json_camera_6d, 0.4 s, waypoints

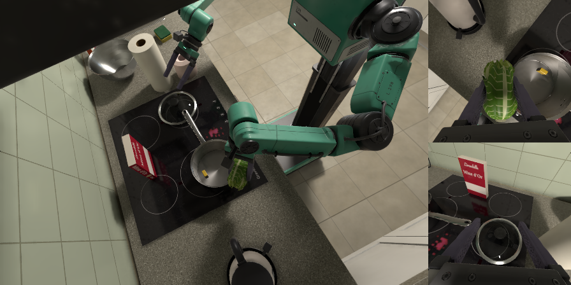R -161 -246 827, -52 76 38, -66 -64 39, 80. L 81 99 665, 6 67 74, -91 -26 31, 49. Camera 1733, -14 -40 -90
{"right": {"position": [-0.161, -0.246, 0.827], "rotation": [-0.542, 0.043, -0.839, -0.657, -0.645, 0.391], "gripper": 0.080}, "left": {"position": [0.081, 0.099, 0.665], "rotation": [-0.405, 0.691, -0.599, -0.912, -0.262, 0.315], "gripper": 0.049}}

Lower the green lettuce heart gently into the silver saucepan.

{"right": {"position": [-0.161, -0.246, 0.827], "rotation": [-0.542, 0.043, -0.839, -0.657, -0.645, 0.391], "gripper": 0.080}, "left": {"position": [0.019, 0.064, 0.724], "rotation": [-0.586, 0.655, -0.476, -0.810, -0.473, 0.346], "gripper": 0.048}}
